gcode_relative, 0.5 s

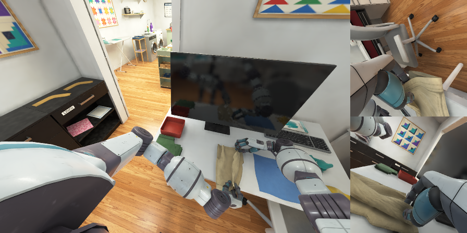R 724 -191 318, -8 52 -85, 4 85 52, 10, tips 22 44 152, 30 74 154, 6 74 154. L 449 -165 317, 92 -2 -38, 21 86 46, 8, tips 22 -45 153, 30 -73 154, 6 -73 154. Base. Head 25 43. Camera 100 36 1080, 66 31 -68, 43 -90 0

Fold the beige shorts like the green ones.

T1 G91 G1 X0.0 Y0.0 Z0.0 A0.0 B0.0 C0.0 S26.2
T1 M100 (thumb) -0.1 -3.4 0.5
T1 M100 (index) -0.6 3.6 0.5
T1 M100 (middle) 0.0 3.7 0.0
T2 G91 G1 X0.0 Y0.0 Z0.0 A0.0 B0.0 C0.0 S21.8
T2 M100 (thumb) 0.4 2.7 0.1
T2 M100 (index) 0.2 -3.3 -0.7
T2 M100 (middle) 0.6 -2.9 -0.3
